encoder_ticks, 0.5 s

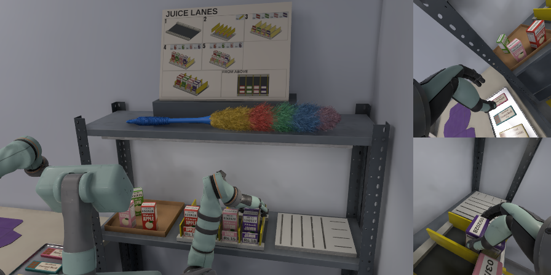R joints 70 7 29 120 2 -151 115, 533 -408 81, 56 -15 -81, -23 -97 1, 53, tips 13 6 105, 17 71 105, 3 72 105. L joints 121 85 -60 116 130 -110 90, 492 209 187, 0 0 -100, -99 13 0, 48, tips 12 -9 104, 17 -70 105, 4 -70 105. Torso joints 124. Base. Camera -478 -273 648, 96 1 -29, -1 -100 -4
2850,2123,2380,3413,2066,331,3356,53,13,6,105,17,71,105,3,72,105,3429,3020,1367,3368,3530,802,3067,48,12,-9,104,17,-70,105,4,-70,105,124,0,0,2048

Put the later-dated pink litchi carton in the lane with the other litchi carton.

2915,2142,2378,3391,2081,285,3345,64,13,1,105,18,78,105,4,78,105,3429,3020,1367,3369,3530,802,3067,48,12,-9,104,17,-70,105,4,-70,105,124,0,0,2048
